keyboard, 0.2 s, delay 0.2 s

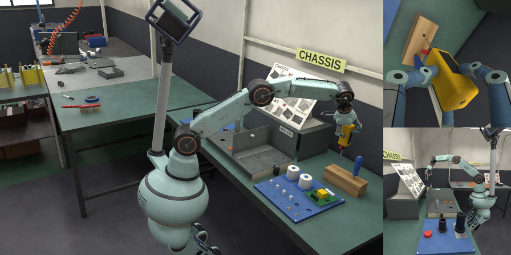R 730 683 1310, 37 89 27, 75 -46 48, 40, tips 0 -24 145, 25 15 146, -26 16 145. Base. Camera 961, 0 45 89, 100 0 0

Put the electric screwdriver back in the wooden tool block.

> f2 x15
